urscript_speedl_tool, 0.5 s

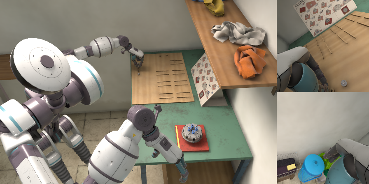R 83 893 507, 0 100 0, 75 0 -66, 119, tips 21 -14 152, 30 130 154, 6 130 155. L -52 1271 1637, -1 100 0, -100 -1 -3, 0, tips 21 -45 153, 25 -71 155, 9 -54 80. Base. Camera 1351, -3 69 72, 100 4 0

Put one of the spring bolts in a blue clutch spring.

speedl(in_tool([0.000, 0.000, 0.000, 0.00, 0.00, 0.00]), a=5) # right
rq_move(0) # right
set_thumb([0.000, 0.000, 0.000]) # right
set_index([0.000, 0.000, 0.000]) # right
set_middle([0.000, 0.000, 0.000]) # right
speedl(in_tool([0.046, -0.023, -0.006, 0.00, 0.00, 0.00]), a=5) # left
rq_move(255) # left
set_thumb([0.000, 0.000, 0.000]) # left
set_index([0.000, 0.000, 0.000]) # left
set_middle([0.000, 0.000, 0.000]) # left
set_base([0.000, 0.000, 0.000])
